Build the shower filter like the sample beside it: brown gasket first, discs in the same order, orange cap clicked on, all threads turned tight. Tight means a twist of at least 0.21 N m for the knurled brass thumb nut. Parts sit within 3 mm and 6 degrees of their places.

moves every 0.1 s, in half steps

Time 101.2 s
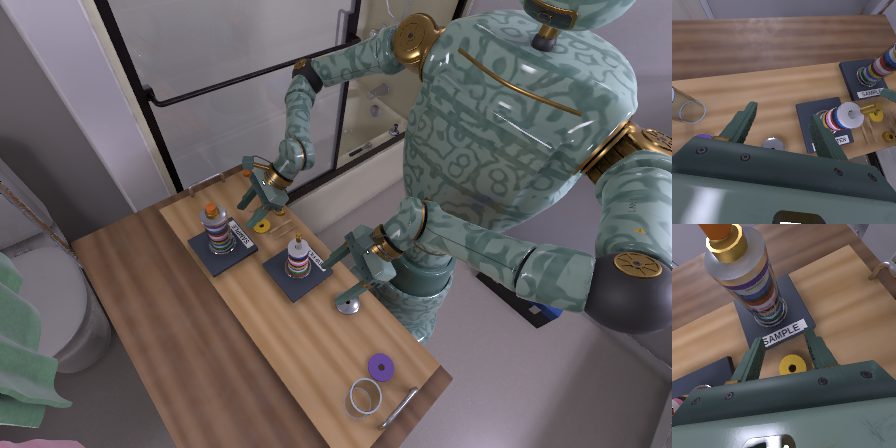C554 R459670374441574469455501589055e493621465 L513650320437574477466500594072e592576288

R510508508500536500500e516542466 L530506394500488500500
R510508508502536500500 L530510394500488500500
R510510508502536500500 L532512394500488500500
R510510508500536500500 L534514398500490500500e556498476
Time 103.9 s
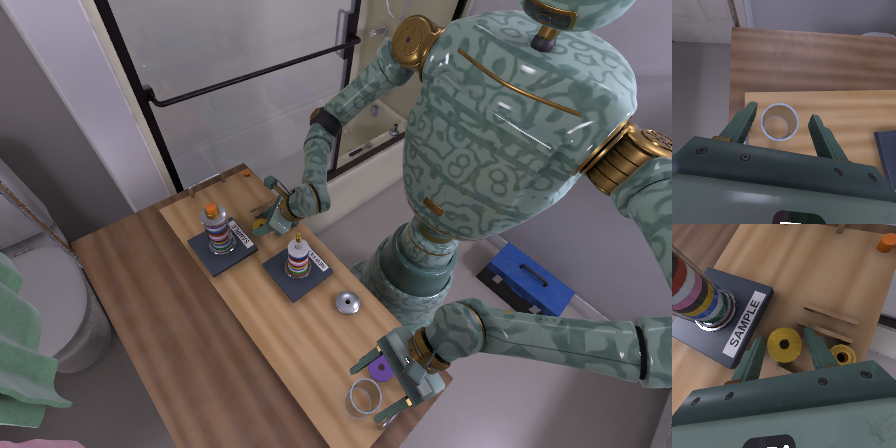C554 R466684379435575515522500597055e508643444 L528657274440574470455500589072e621577275

hold
R500500500500500500483
hold
hold
hold
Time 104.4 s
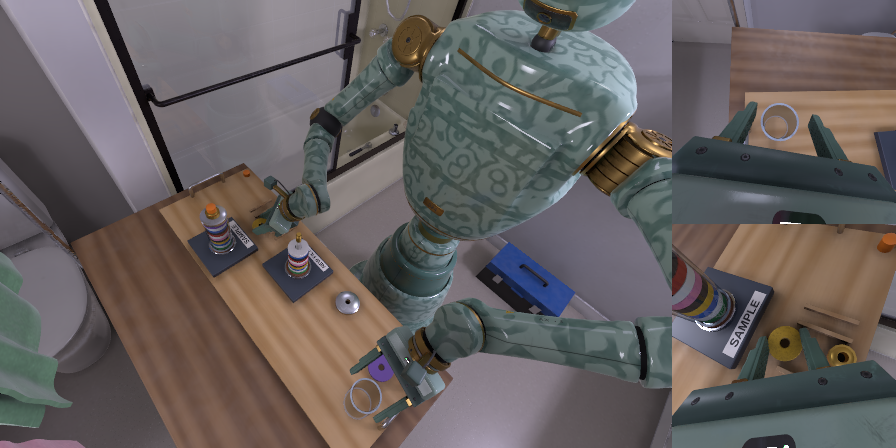C554 R466684379435575515522500597044e508643444 L528657274440574470455500589072e621577275

R500496500500498500494
R500492498500494500500
R502484496500484500500
R502476492500476502500
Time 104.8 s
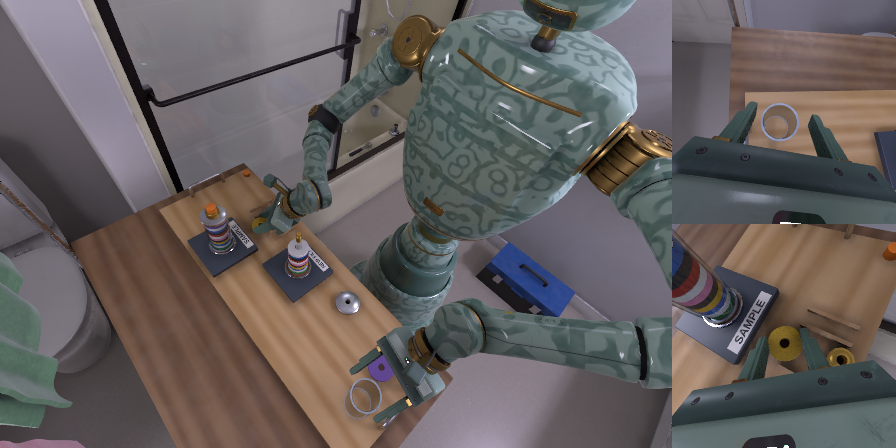C554 R467682379434575509514500599043e506642446 L528657274440574470455500589072e621577275

R502470488500470500500
R502466486500464500500
R504464486500462500500
R506462486498462500500
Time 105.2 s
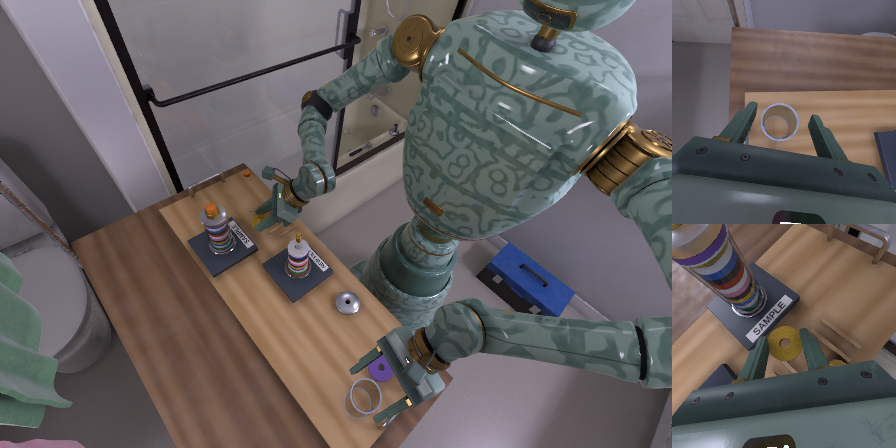C554 R467675376433574494491500600043e501636452 L528657274440574470455500589072e621577275

R508462486500462500500
R508462484500462500500
R510460482500462500500
R512458482500464500500
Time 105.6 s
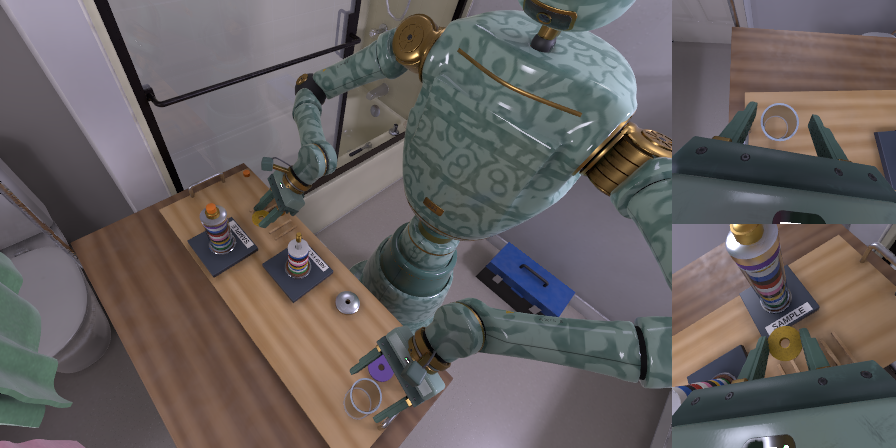C554 R469666372439574473459500591043e496628459 L528657274440574470455500589072e621577275

R516456482500464498500
R518452482500462498500
R522450478498462500500
R526448476498462500500
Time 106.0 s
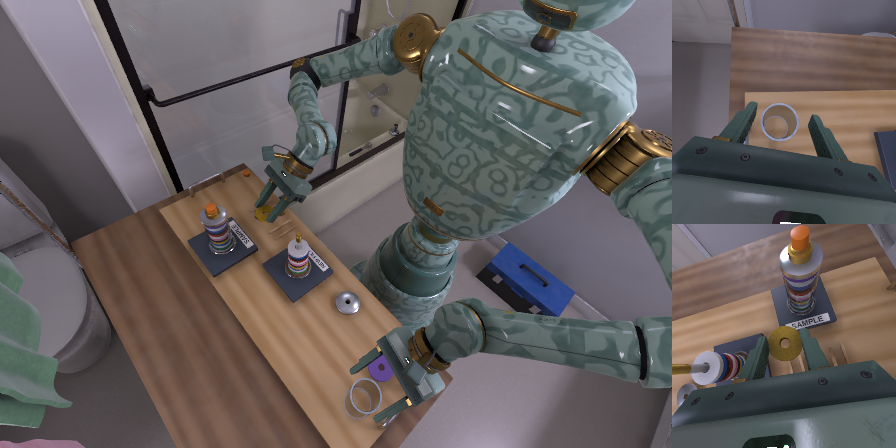C554 R473657368448574458438500578043e492620463 L528657274440574470455500589072e621577275

R532446470500462500500
R538442464500464500500
R548444456500464500500
R556450446500462500500
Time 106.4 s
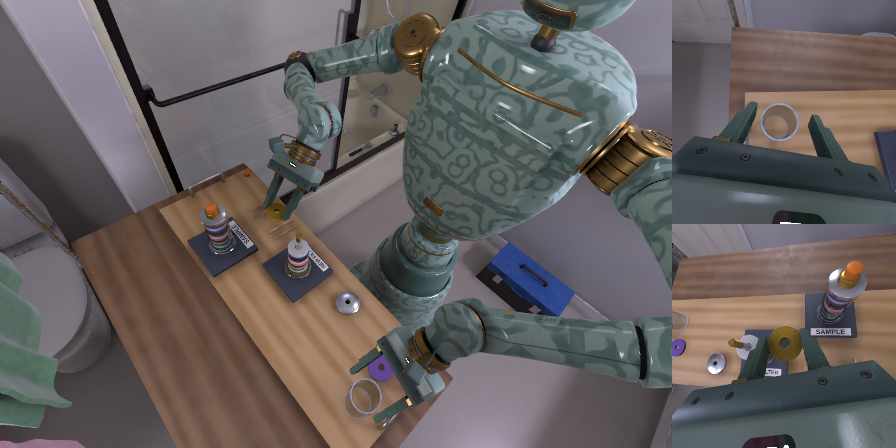C554 R481645360461574445418500558043e488615461 L528657274440574470455500589072e621577275

R558464440500464500500
R556480440498466498500
R546494450498472498500
R532500468500480500500
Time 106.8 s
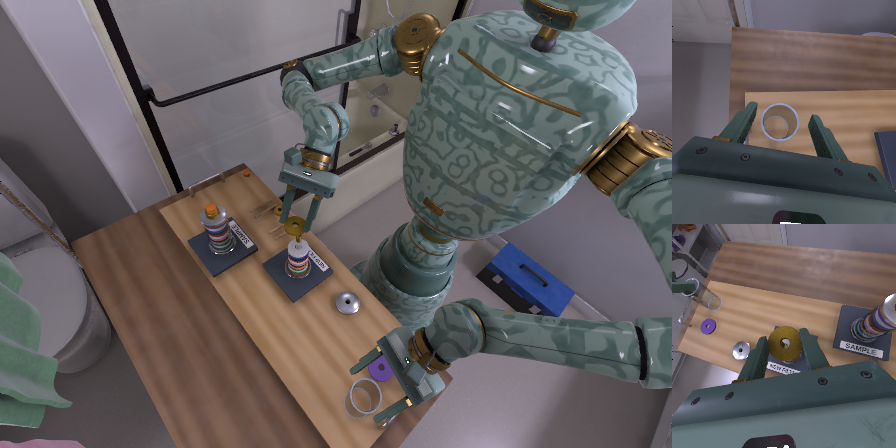C554 R494640347478574437406500534043e487616451 L528657274440574470455500589072e621577275

R518502484500490500500
hold
R502500500
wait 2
R500502500 L502508500
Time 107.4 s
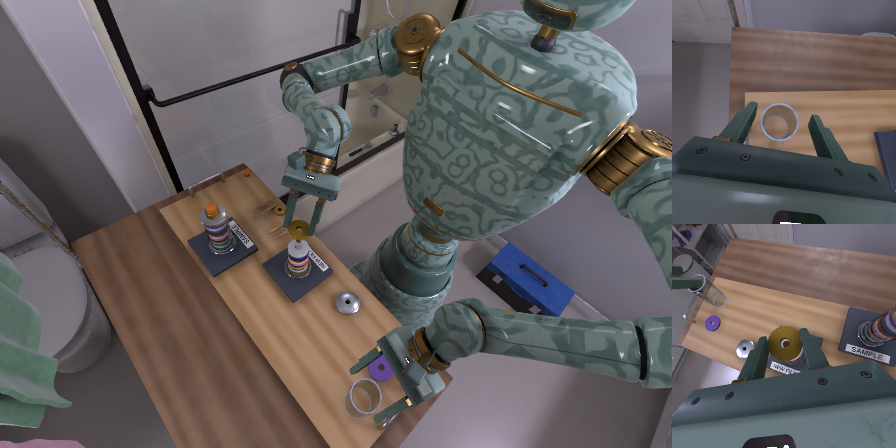C554 R495640345480574436405501531043e487616449 L528657274440574470455500589072e621577275

R500508498 L502518500
R500514498 L500528498
R500518500 L500536498
R500522502 L502532498
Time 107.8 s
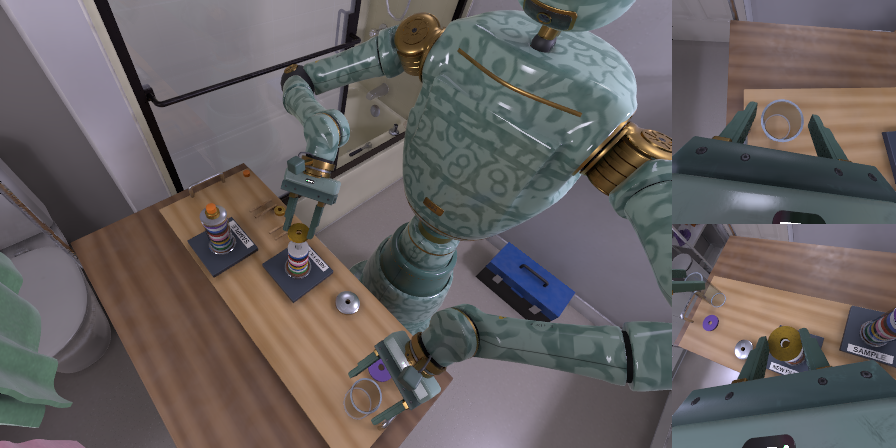C554 R495643345480574436405501531043e487618449 L528663273440574470454500589072e620581275

R500530502 L502522500
R502544500 L500510500
R500552500
R500542502
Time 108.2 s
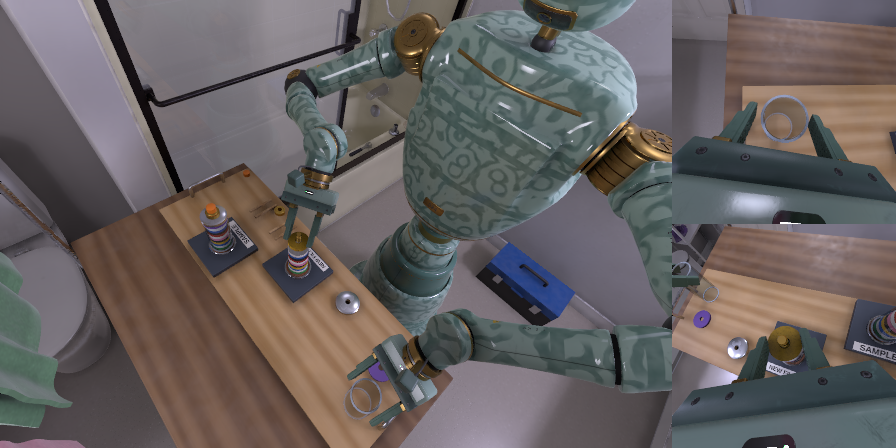C554 R495652345480574436405501531044e490622450 L529666273440574470455500589072e620584275

R500528502
hold
R502502500
hold
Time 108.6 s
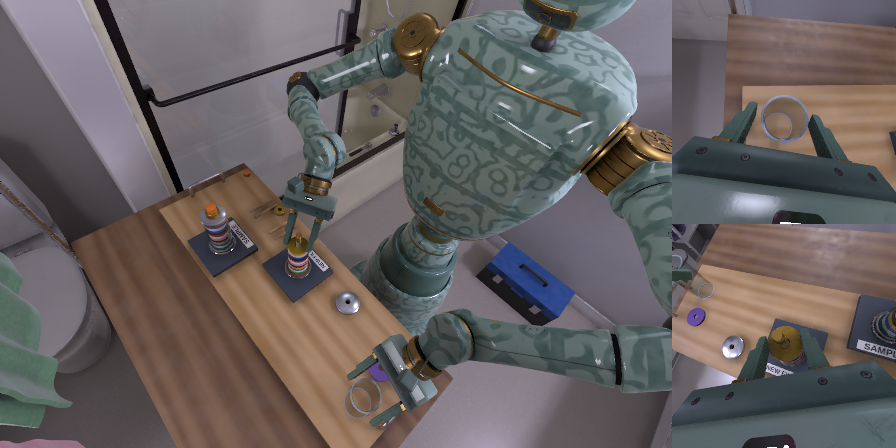C554 R495656345479574436405501531043e491623451 L529666273440574470455500589072e620584275

hold
R500500502500498500517 L502498500500500500482
hold
R500500500
